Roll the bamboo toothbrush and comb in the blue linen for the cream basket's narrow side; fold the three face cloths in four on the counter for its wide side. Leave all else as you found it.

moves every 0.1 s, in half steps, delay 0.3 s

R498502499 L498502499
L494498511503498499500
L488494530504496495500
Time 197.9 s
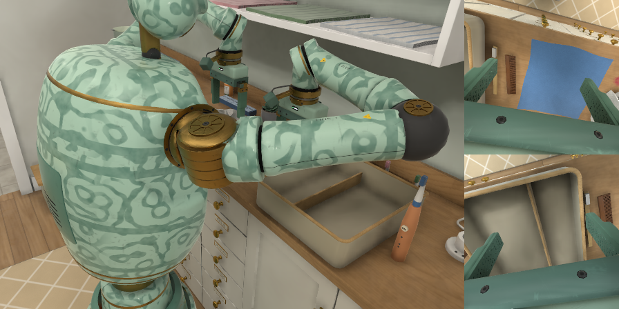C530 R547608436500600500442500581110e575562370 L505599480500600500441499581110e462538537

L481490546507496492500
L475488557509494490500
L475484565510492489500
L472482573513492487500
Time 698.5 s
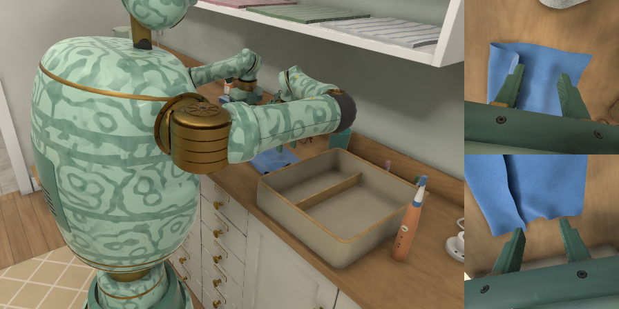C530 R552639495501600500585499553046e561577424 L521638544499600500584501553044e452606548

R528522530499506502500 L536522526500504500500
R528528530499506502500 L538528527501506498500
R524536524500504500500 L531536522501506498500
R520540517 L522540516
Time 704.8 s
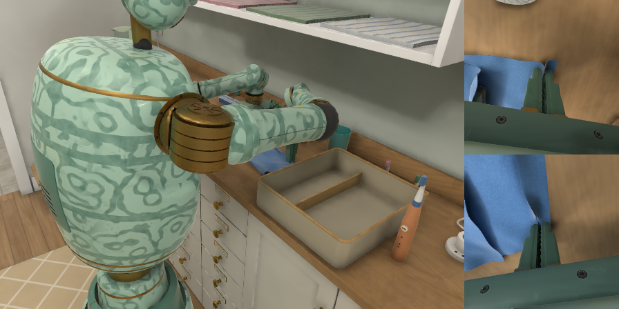C530 R558653502500600500587500550002e555585431 L529652551500600500587500549002e458613540

R486484491501500498500 L485484493501498498500
R482484490502500494500 L483482493503498497500
R479482487502500494500 L480482489504500495500
R477482486502500494500 L477484486502500494500
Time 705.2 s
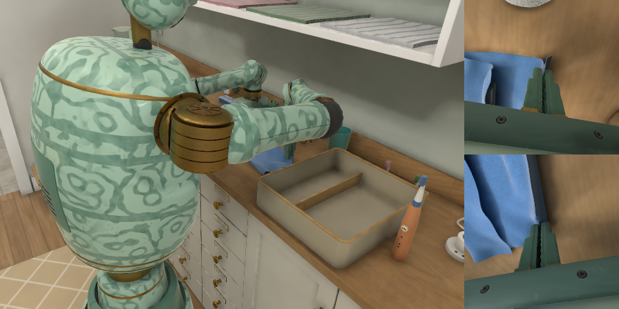C530 R555649501500600500587500549002e558582429 L526647549500600500587500549002e455611543

R473486485502500492500 L473488485502500494500
R471494484504500493500 L471492484504500495500
R470498482504500495500 L469498484504500495500
R468500481504500495500 L468502481502500494500
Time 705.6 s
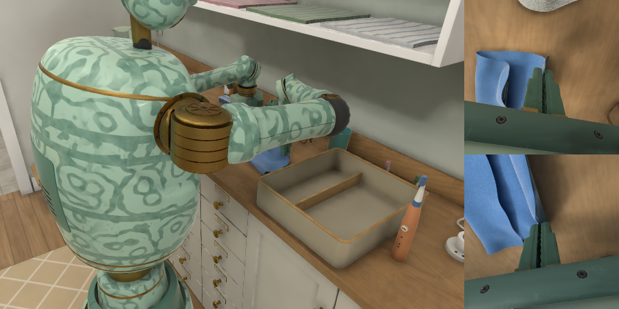C530 R551644498505600502587494549002e560579426 L521643547505600503587495549002e449611546

R468502481502500492500 L468502483502500494500e465508505
R468504481502500492500 L468502483504500493500
R468504481502500492500 L468504481504500493500
R470506482504500493500 L469506484504500493500
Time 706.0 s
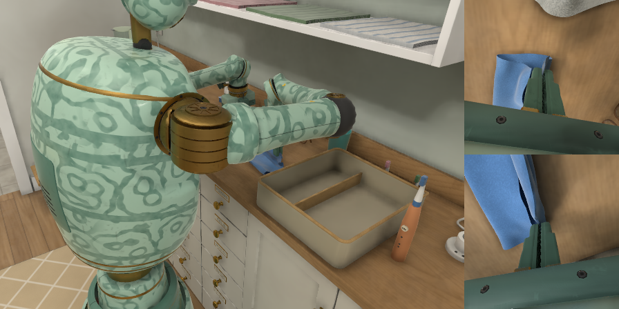C530 R544643494510599506587489548002e561579423 L515642543509599505586489549002e441612548

R473510485505500491500 L473512485504500493500
R475516486505500491500 L475516486504500493500
R477516486502500492500 L476516488504500493500
R478516489502500492500 L478516489504500493500
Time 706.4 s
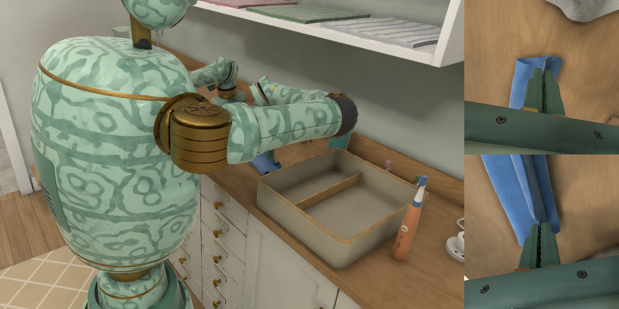C530 R538644491515599508586483548002e562578423 L509642540514599508586483549002e434614548

R480514489502500494500 L480514489504500495500
R481510488503500497500 L482510490501500496500
R483508488 L482508490
R482506490 L482508490
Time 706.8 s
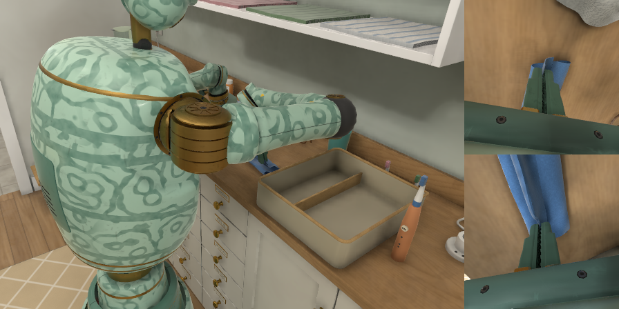C530 R533647488522597511584476548002e561580424 L503646537520597512585476548002e426617547

R484506491 L483506493
R486506491 L485506493
R491504495 L491504495
hold
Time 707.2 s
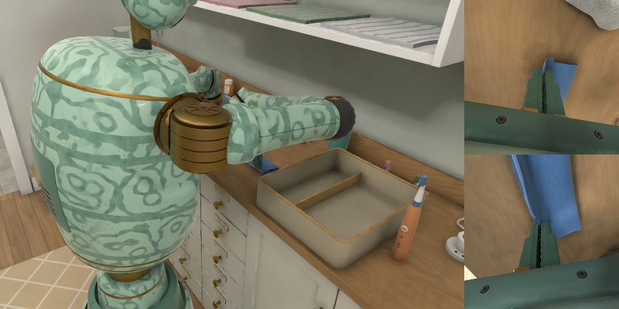C530 R529648486522597513584474547002e561580424 L500647534522597512584475548002e422618547

hold
hold
R497502495 L495504496
R494504492e501502498 L494504492
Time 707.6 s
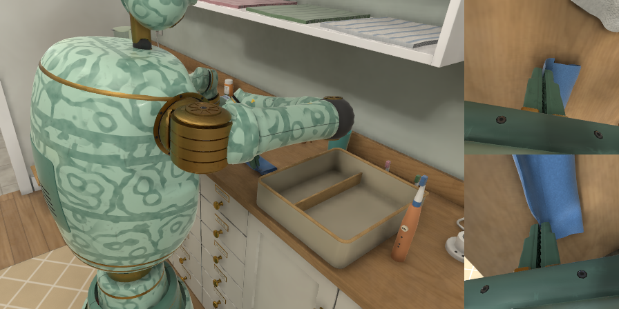C530 R527649485522597512584475547002e561581424 L498647534521597512584475548002e421617547

R491504489 L492504491e496502499
R491506489 L491506489
R490506486 L488506486
R488506486 L486506485
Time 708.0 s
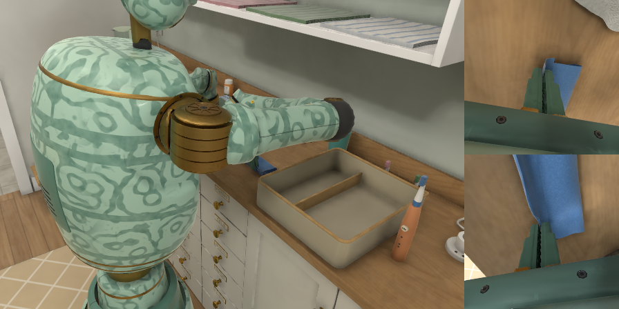C530 R526649484522597512584475547002e561582424 L497647532521597512584475548002e420618546

R486506485 L486506485
R486506485 L487506487
R488506486 L487506487
R489504488 L489506488
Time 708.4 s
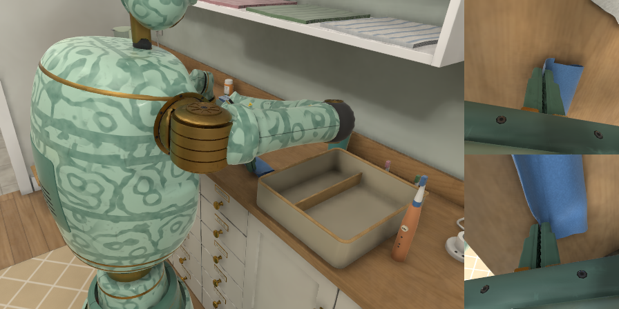C530 R524650481522597513584474547002e561582423 L495648530522597512584475548002e418618546

R490504491 L490506491
R492504493 L492504493
R496504494 L495504496
R499502497
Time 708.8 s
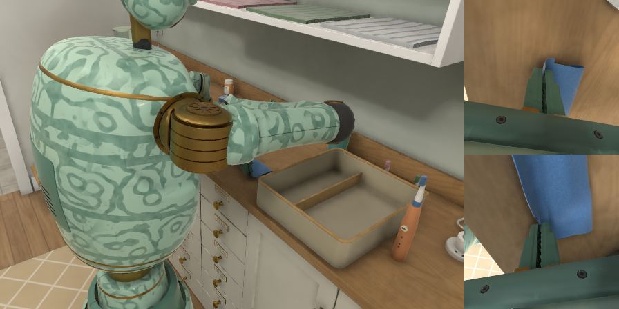C530 R521650478522597513584474547002e561583423 L492649527521597512584475548002e416618546

hold
hold
hold
L500502500503500499500
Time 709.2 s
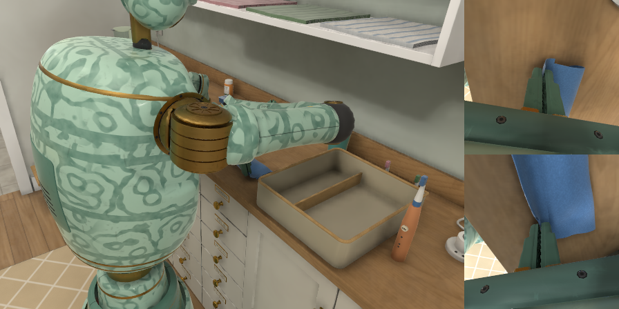C530 R521651478522597512584475547002e561583423 L492649526521597512584475548002e416618546

R500504500497500501500 L500504500500500500500
R500508500496500505500 L498508499496500505500
R498510499495500509500 L498508499495500509500
R499510497494500513500 L498508499494500511500
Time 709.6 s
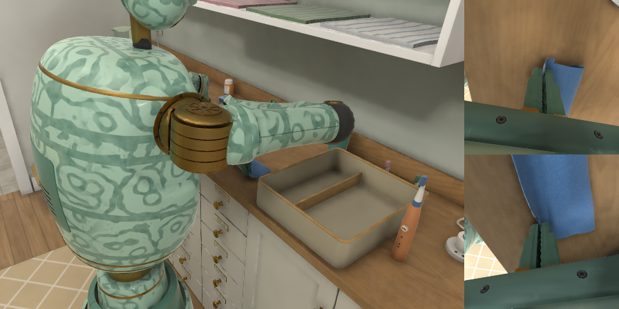C530 R521651478522597512584475547002e561583423 L492649526521597512584475548002e416618546

R495506496493500515510 L496508499494500513510
R491504495493500515508 L495506496493500515506
R487502494491500516511 L491504495491500514512
R483498488491500516500 L486500491491500514500
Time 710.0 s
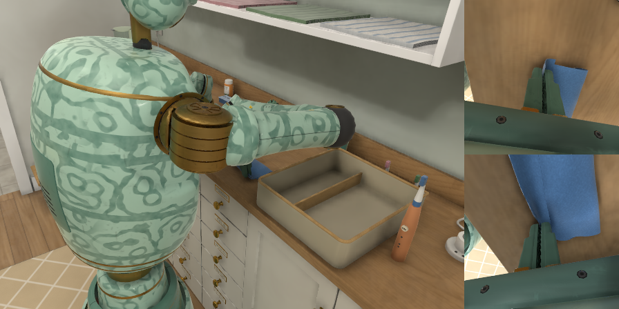C530 R520652477513599507586485548011e562585421 L491651526514599508586484549008e419617547

R483488488491498514514 L482494490491500514507
R489478494495496509500 L484486491494498513500
R496472499499494504510 L491478495496496507509
R501470503499490502500 L498472499497492503500
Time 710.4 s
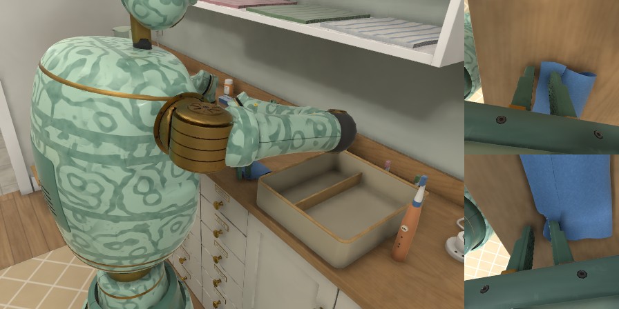C530 R517651475502600501587498549030e562586420 L489650524503600502587497549027e422613549

R507474504500492500504 L503472503499492502507
R511482506500496500500 L507478504500494500500e514482509
R515490507500498500505 L511486506500496500505
R520492509 L515490507
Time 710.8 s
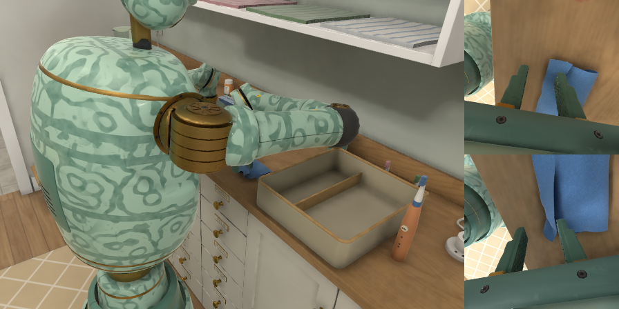C530 R518644476500600500584500554044e563582420 L488644524499600500585501553043e424608553

R524494510500500500503 L516492509500500500504
R524496510 L518494508
R525496508500500500503 L520498509500500500503
R525498508 L520498511
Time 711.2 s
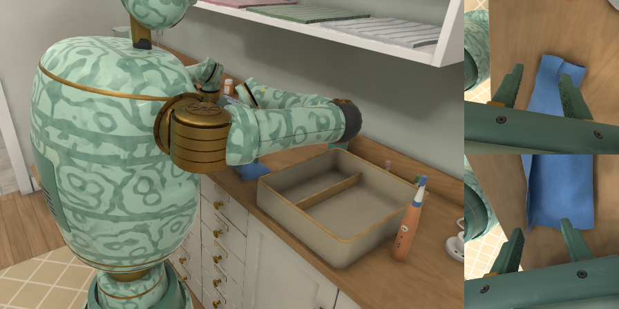C530 R522642478500600500584500555052e563580419 L491641526499600500584501555052e427606553

R524500510500500500503 L520498509500500500503
R522500509 L518500508
R523500507 L518502508
R521500507 L518502508
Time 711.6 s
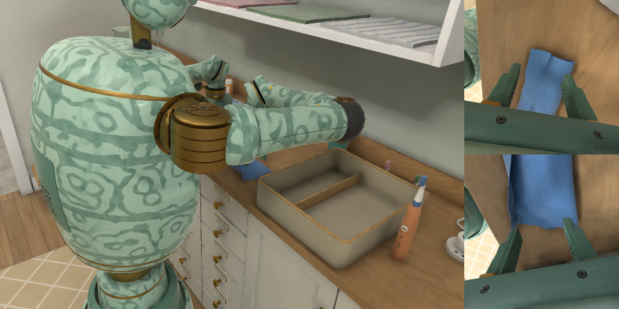C530 R527641480500600500584500555058e564579418 L495640528499600500584501555058e431606553

R515500505 L513502506
R508502502
R502502501501500498503 L500500500501500498503
hold
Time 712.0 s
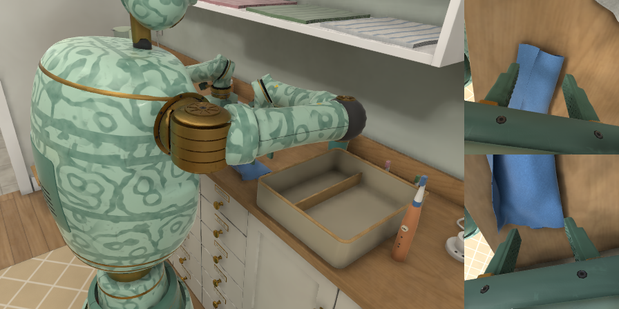C530 R532641482500600500583500555058e564578418 L499640530499600500584501555058e434606553

R498502499500500500500
hold
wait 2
L492504498496500505500
L484504497492502512497
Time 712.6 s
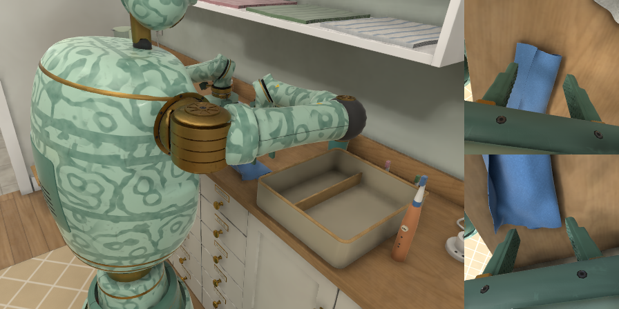C530 R532641482500600500584500555061e564578418 L499640530499600500584501555061e434606553

L480502496490502518500
L477502495487504521500
L477504493484504522500e509466511
L475506492484504524500e513462513
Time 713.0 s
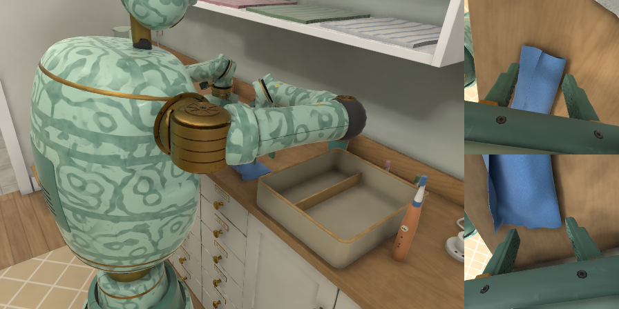C530 R532641482500600500584500555061e564578418 L497640530493600496584508554058e434605553

L478510491486504523500e514470509
L484516491490504518500e511480506
L490520493495502509500e505488504
L493526496e497500501
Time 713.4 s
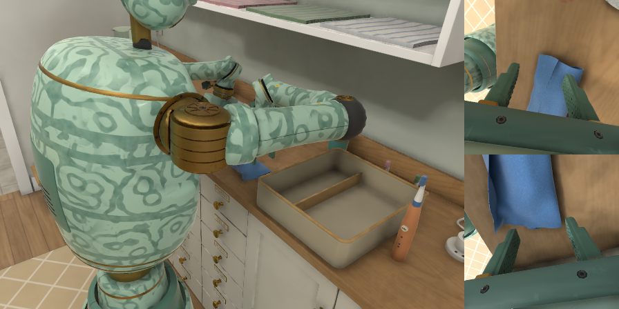C530 R532641482500600500584500555061e564578418 L491641528474595485582530549058e437598555

L494526498
L497524497
L499520497
L500516500
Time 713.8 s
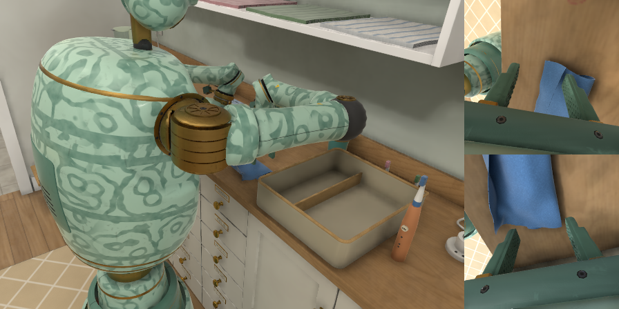C530 R532641482500600500584500555061e564578418 L490646527470594483581535548058e437599555

L500510500
hold
hold
L498502499
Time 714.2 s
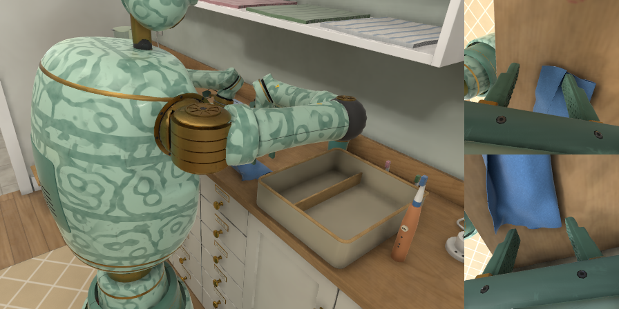C530 R532641482500600500584500555061e564578418 L490649527470594483581535548058e437601555

hold
hold
L499502497
L495500496
L493500496
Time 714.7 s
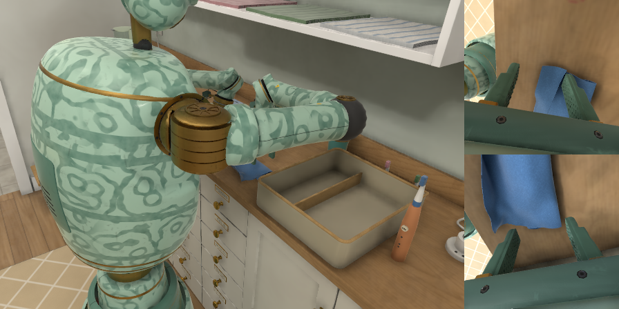C530 R532641482500600500584500555061e564578418 L490649527470594483581535548058e437601555

L491502495
L489502494
L487502494
L488502492
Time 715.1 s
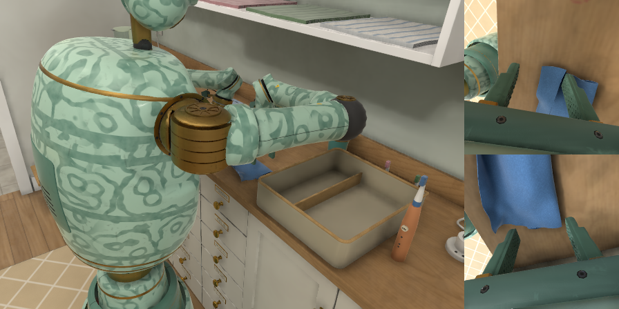C530 R532641482500600500584500555061e564578418 L488649526470594483581535548058e436600555

L488502492
L490502493
L491502495
L491500495
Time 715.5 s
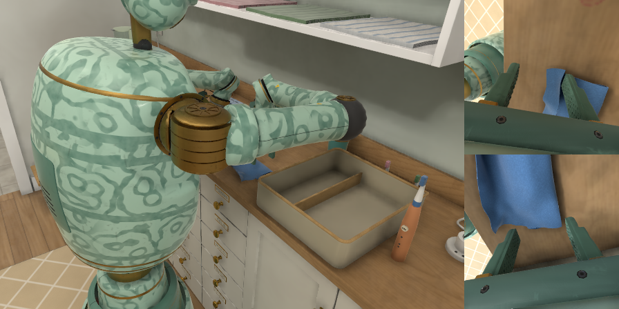C530 R532641482500600500584500555061e564578418 L486649524470594483581535548058e434600555

L493500496
hold
hold
hold
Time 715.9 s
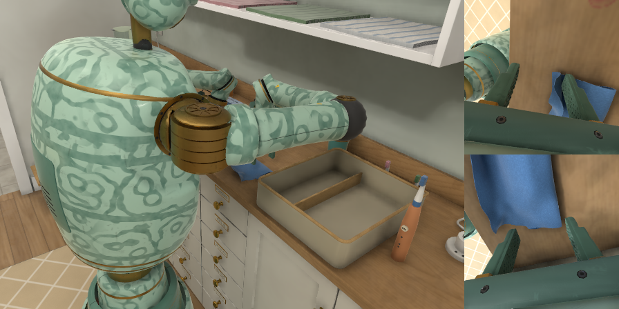C530 R532641482500600500584500555061e564578418 L484648523470594483581535548058e432600555

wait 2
L497502497
L493502496
L491502495
L490502493
L488504492
L488504492
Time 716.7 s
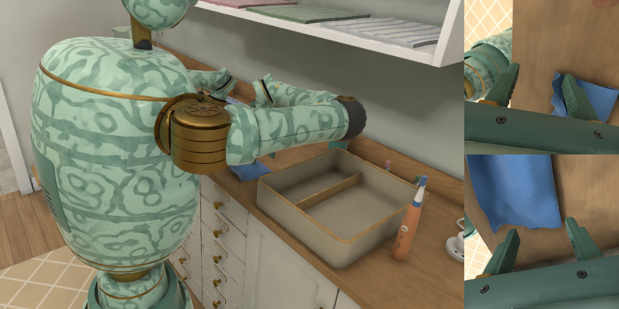C530 R532641482500600500584500555061e564578418 L484648523470594483581535548058e432600556

L489502490
L487502489
L488502492
L490502493
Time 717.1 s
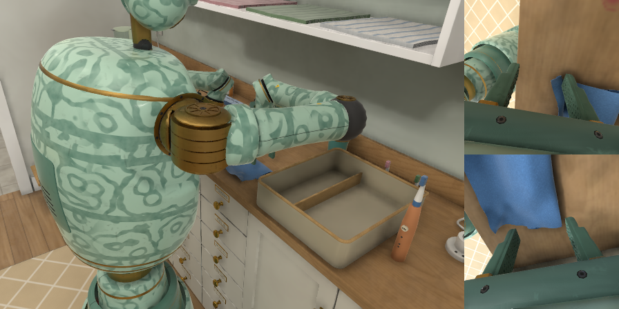C530 R532641482500600500584500555061e564578418 L481648521470594483581535548058e430600556

L492502493
L493502496
hold
hold
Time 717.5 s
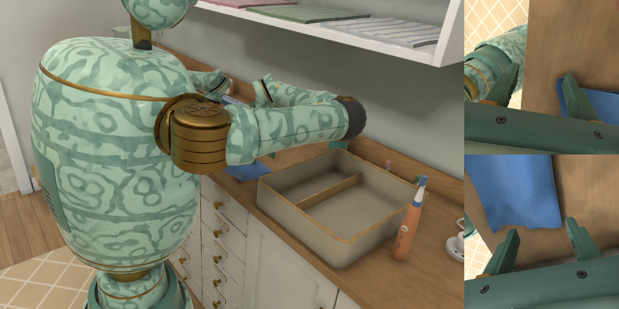C530 R532641482500600500584500555061e564578418 L479648519470594483581535548058e429600556

hold
L499502497
L499494497
L500482500
L501476503
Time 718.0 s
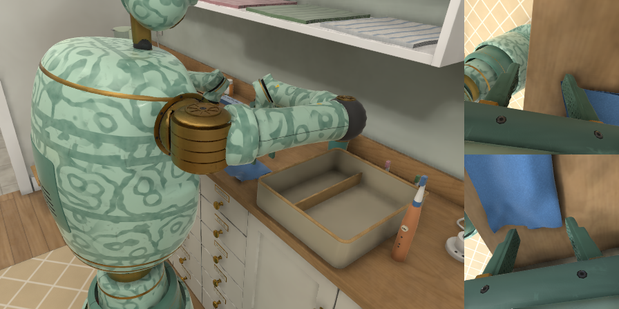C530 R532641482500600500584500555061e564578418 L478648519470594483581535548058e428600556

L503478503501500498500
L511482506505498491503
L520486509509496484500
L529488514513496479500
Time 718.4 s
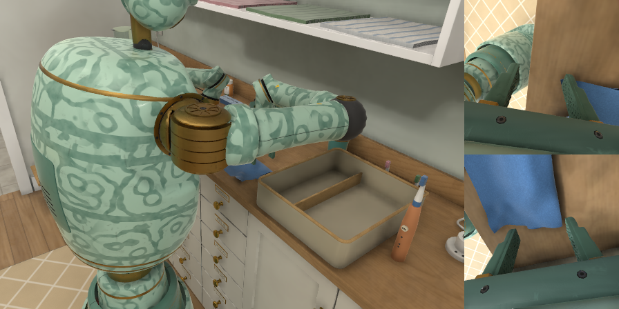C530 R532641482500600500584500555061e564578418 L478644519470594483581534548058e428597557

L540492519514496477500e503504499
L547496524514496477504e508508496
L549498524512496481500e514508496
L546500521511498485500
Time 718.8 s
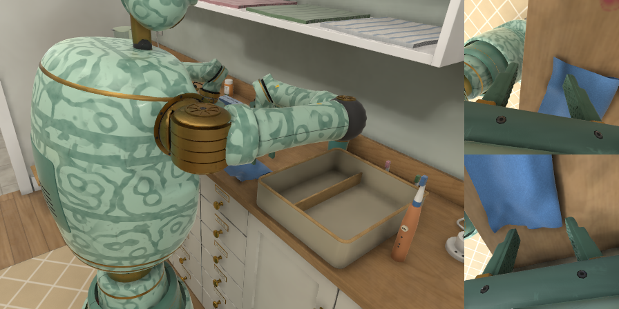C530 R532641482500600500584500555061e564578418 L483641522483598489583520552061e428596557

L540502519509498486500
L529502514506498489500
hold
L502502501
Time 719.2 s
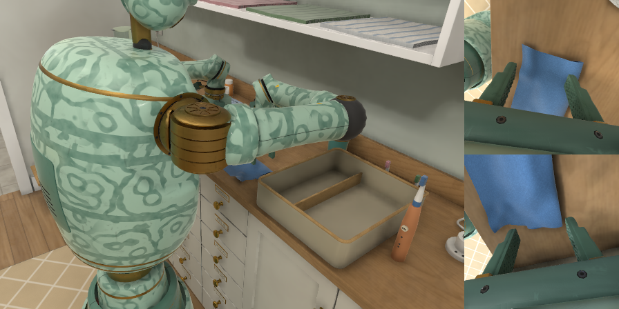C530 R532641482500600500584500555061e564578418 L493640526495600497584506555065e431599556

hold
hold
R499512497 L499514502
R499524497 L503526505
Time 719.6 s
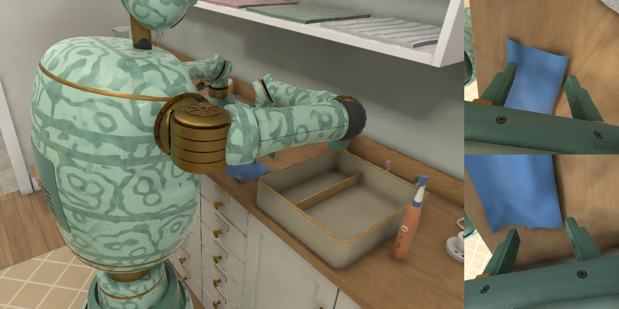C530 R532641482500600500584500555061e564578418 L497640528499600499583501555065e432600556

R501536498 L504534508502498501500
R500540500500498500503 L503538509
R498536499e498522499 L504538508500498500500
R498528499 L504530506
